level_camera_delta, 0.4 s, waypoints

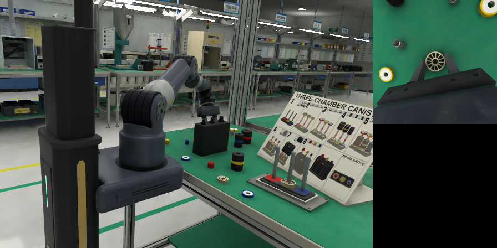R 155 396 1441, 23 90 -38, -84 0 -54, 48. Base. Camera 413, 2 25 97, 100 -7 0

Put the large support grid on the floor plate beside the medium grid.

R505457486500502500495 B500500500
